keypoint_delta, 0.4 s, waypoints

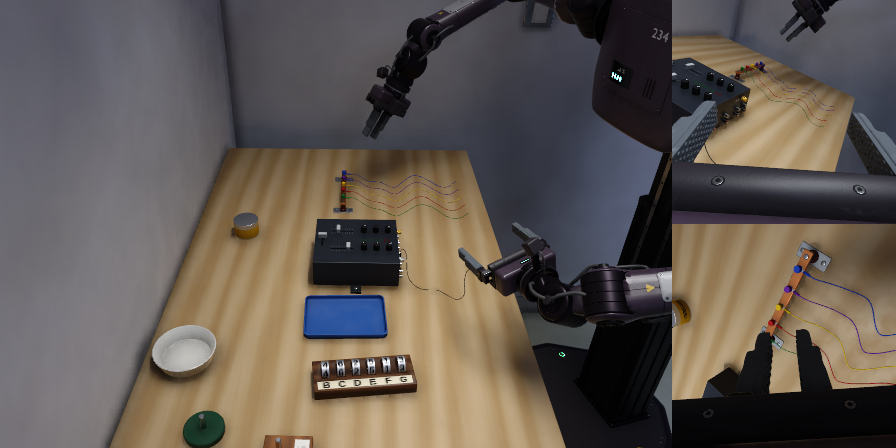R 91 682 1432, -47 87 -15, 74 49 46, 20. L 295 660 902, -36 7 93, 90 -22 37, 110. Base. Camera 1652, 0 56 83, 100 0 0

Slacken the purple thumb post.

R423500483556538541574516512 L500500500500500500500500500
